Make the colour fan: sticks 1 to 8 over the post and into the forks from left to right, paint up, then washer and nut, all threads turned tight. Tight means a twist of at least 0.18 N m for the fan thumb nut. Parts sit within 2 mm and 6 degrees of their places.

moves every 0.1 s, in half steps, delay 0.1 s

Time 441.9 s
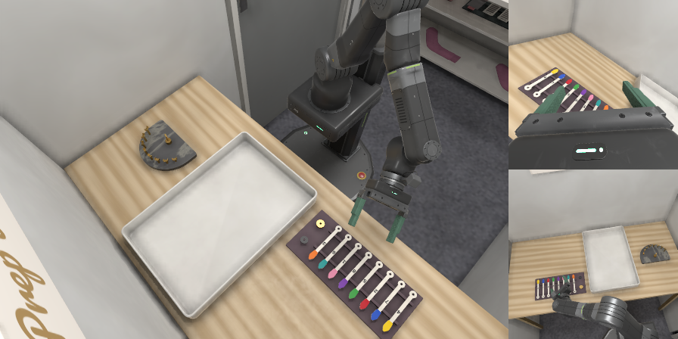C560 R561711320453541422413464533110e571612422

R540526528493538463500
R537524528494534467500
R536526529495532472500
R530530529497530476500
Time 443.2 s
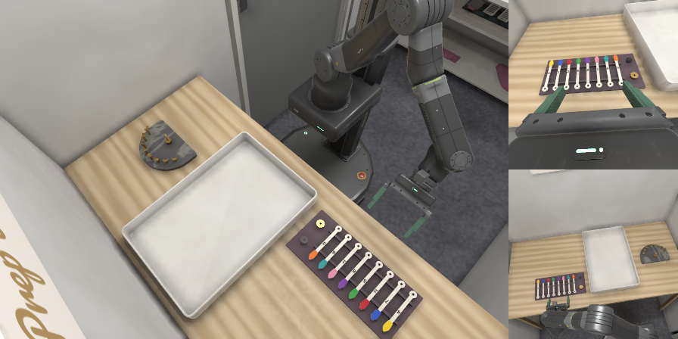C560 R575724332440558445432500573110e580618417

hold
hold
R497498503
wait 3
R500498503
hold
hold
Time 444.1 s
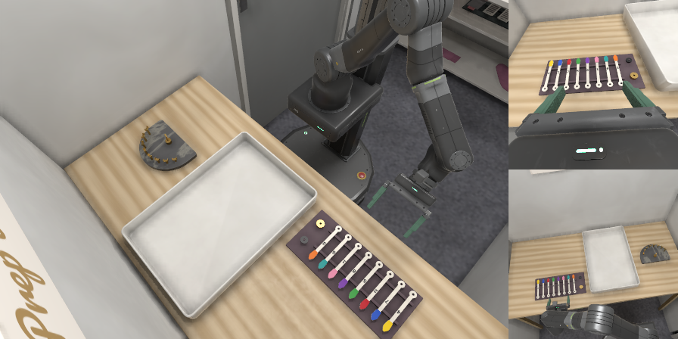C560 R575724332440557445432500573110e580617417

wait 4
R485510492500506500460
R469522485503516500460
R457530477504524499460
R453534476504528496460
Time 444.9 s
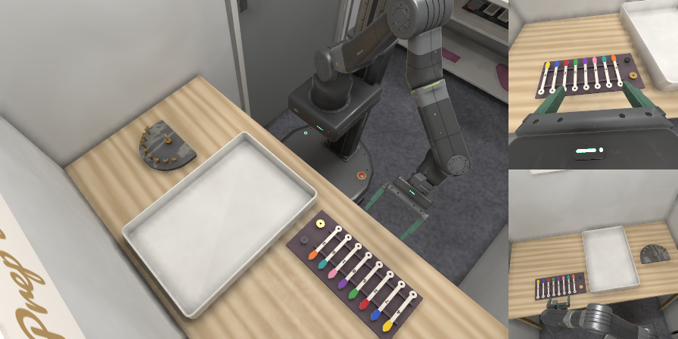C560 R571727330436558450438499578089e579621411

R453540476503530494460
R457544477502532496460
R465548483500528494468
R475550488499522496500
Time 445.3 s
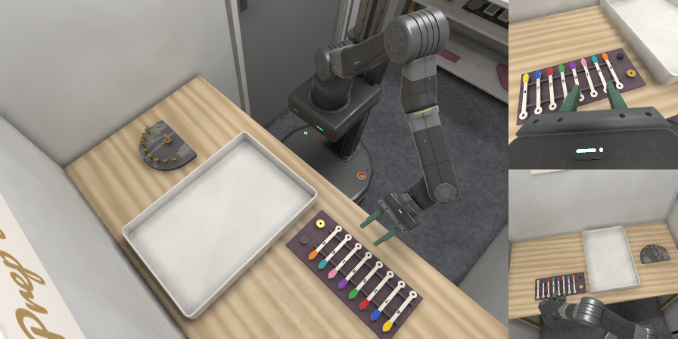C560 R561736324428561467457499590029e577630399

R485544495497512497500
R494534500499504499500
R500516503
R501506501500500500500
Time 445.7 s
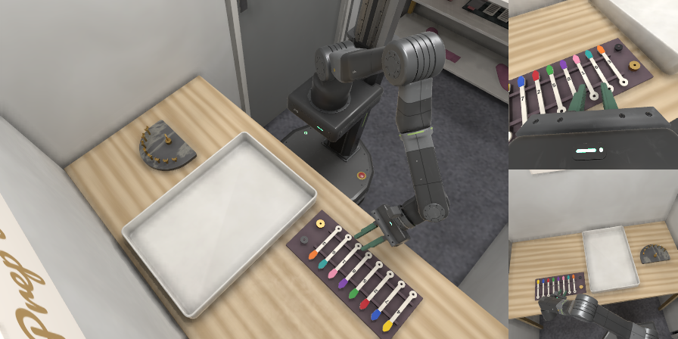C560 R559745323427563472465500594028e577635394

hold
hold
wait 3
R497510503
R496524501
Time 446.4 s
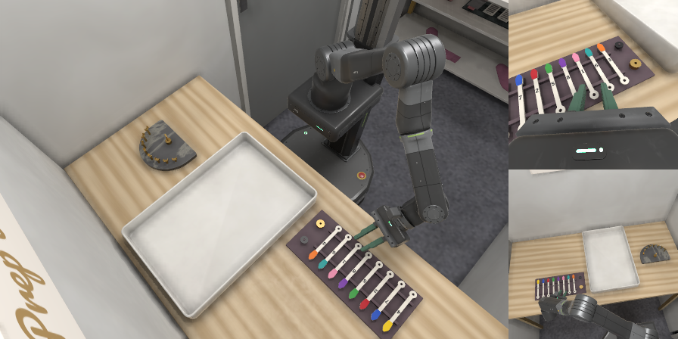C560 R559746323427563472465500594028e577636394

R497526500
R497518500
R499508501
hold
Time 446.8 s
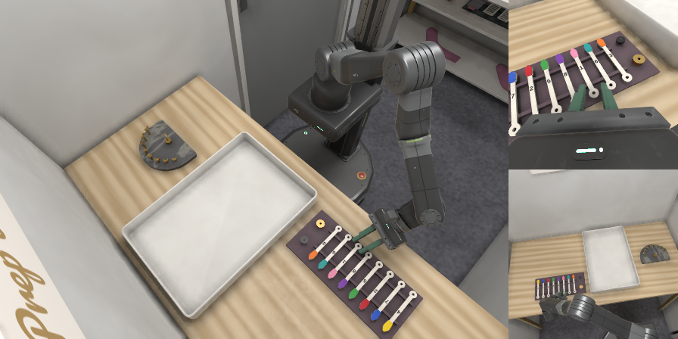C560 R558751322427563472465500594028e577639391

hold
R500498503500500500472
hold
hold
hold
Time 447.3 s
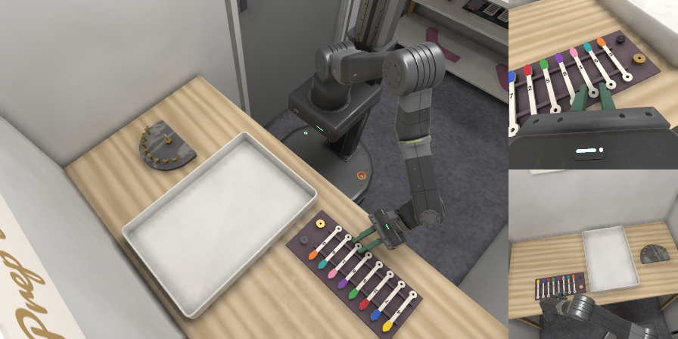C560 R558751323427563472465500594018e578639391

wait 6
R497468503
R493438507
R474420519503496500500
R452420531506490500500
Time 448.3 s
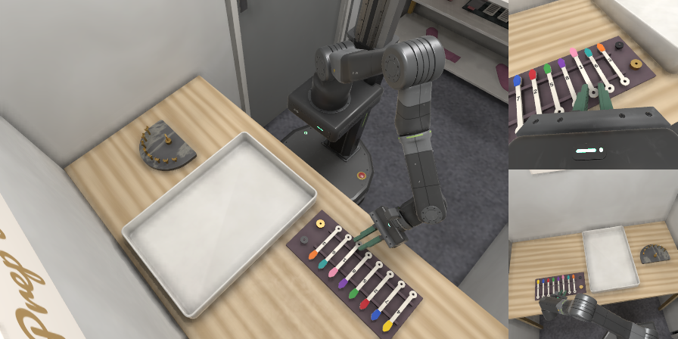C560 R557742323427563472464500593017e575631398

R432432542506484500500
R422452548504478502500
R416470554504474502500
R413480557503472500500
